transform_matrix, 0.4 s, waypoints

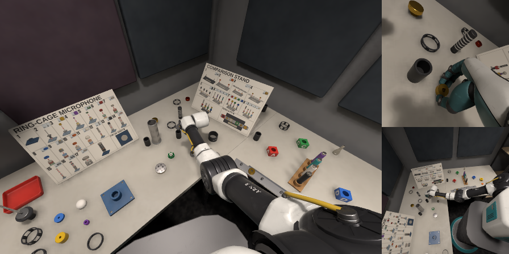R 643 -205 16, 0 0 -100, 100 6 0, 21, tips 15 28 124, 24 63 125, 6 64 125, -10 40 64, -21 39 57. Base. Head -18 48. Camera 69 -27 736, 63 -21 -75, -31 -95 0
matrix: -0.060 0.998 0.000 0.643 0.998 0.060 -0.003 -0.205 -0.003 0.000 -1.000 0.016; gripper: 0.021; thumb: 0.015 0.028 0.124; index: 0.024 0.063 0.125; middle: 0.006 0.064 0.125; ring: -0.010 0.040 0.064; little: -0.021 0.039 0.057
base: 0.000 0.000 0.000
head: -0.315 0.839

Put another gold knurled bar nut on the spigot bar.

matrix: -0.060 0.998 0.001 0.641 0.998 0.060 -0.003 -0.209 -0.003 0.001 -1.000 0.043; gripper: 0.006; thumb: 0.016 0.041 0.120; index: 0.023 0.056 0.123; middle: 0.006 0.057 0.122; ring: -0.010 0.040 0.059; little: -0.021 0.040 0.054
base: -0.001 0.000 0.000
head: -0.303 0.838
